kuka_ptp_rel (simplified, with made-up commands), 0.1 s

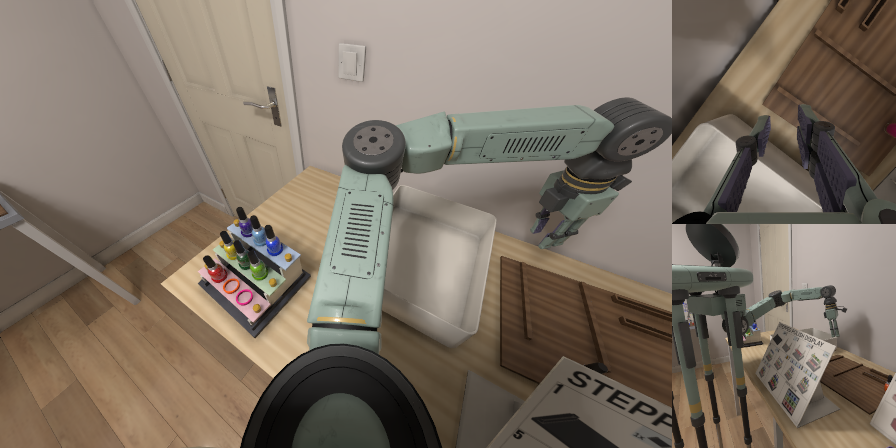R joints 1 108 83 90 75 84 -13, 590 -454 964, 3 -23 -97, -98 -17 1, 31. Torso joints 618. Base. Camera 236 4 1347, 69 3 -73, 5 -100 0

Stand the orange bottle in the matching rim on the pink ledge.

PTP_REL {A1 0.76, A2 -0.07, A3 0.30, A4 -0.85, A5 0.12, A6 -0.02, A7 0.16}
